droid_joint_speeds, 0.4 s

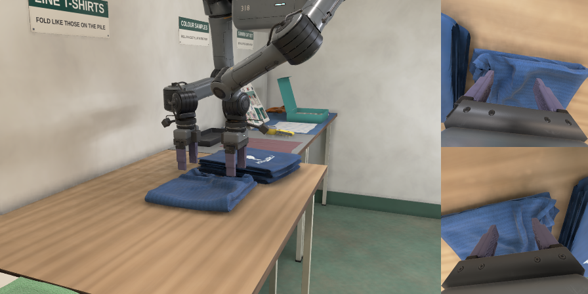R joints -17 3 -3 103 -70 -89 -34, 261 -173 82, -6 -1 -100, -95 -31 6, 70. L joints 55 7 -114 96 -64 -36 106, 213 -1 86, -4 -1 -100, 95 31 -4, 82. Torso joints 635. Base. Camera 1168 781 423, -73 -65 -21, -67 75 0

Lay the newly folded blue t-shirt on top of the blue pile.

[0.47, -0.17, 0.02, -0.51, 0.10, -0.18, -0.16, 0.38, 0.10, 0.20, 0.06, -0.11, 0.13, 0.23, -0.31, 0.19, 0.002, 0.000, 0.000, 0.000]
